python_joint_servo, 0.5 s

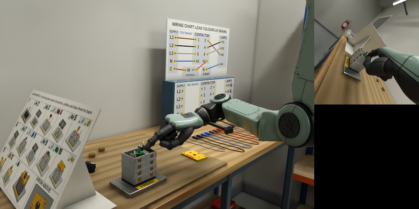R joints 4 1 92 67 -92 -99, 465 190 90, 14 50 -86, -10 87 49, 0, tips 42 93 113, 37 131 145, 7 48 78, -14 45 71. Torso joints 796. Base. Camera -262 517 399, 91 -37 -19, -38 -93 2
arm.servo_j([0.078, 0.013, 1.597, 1.172, -1.603, -1.728])
arm.gripper.move(0.000)
arm.move_thumb(0.042, 0.093, 0.113)
arm.move_index(0.037, 0.131, 0.145)
arm.move_middle(0.007, 0.048, 0.078)
arm.move_ring(-0.014, 0.045, 0.071)
torso.move(0.796)
base.move(0.000, 0.000, 0.000)

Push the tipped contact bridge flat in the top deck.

arm.servo_j([0.076, 0.013, 1.588, 1.171, -1.597, -1.736])
